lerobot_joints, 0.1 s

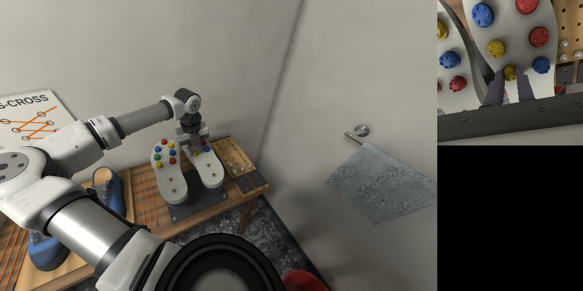R joints -72 104 89 115 77 85 111, 670 105 172, 0 0 -100, 44 -90 0, 20. Torso joints 659. Base. Camera 250 2 640, 70 1 -72, 2 -100 0
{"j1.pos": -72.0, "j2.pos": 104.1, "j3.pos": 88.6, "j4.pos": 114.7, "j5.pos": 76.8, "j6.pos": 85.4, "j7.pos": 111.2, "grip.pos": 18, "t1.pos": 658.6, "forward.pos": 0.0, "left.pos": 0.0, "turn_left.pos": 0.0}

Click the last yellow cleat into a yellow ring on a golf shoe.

{"j1.pos": -72.1, "j2.pos": 104.2, "j3.pos": 88.3, "j4.pos": 114.6, "j5.pos": 76.3, "j6.pos": 85.7, "j7.pos": 111.4, "grip.pos": 0, "t1.pos": 658.7, "forward.pos": -0.2, "left.pos": 0.0, "turn_left.pos": 0.0}
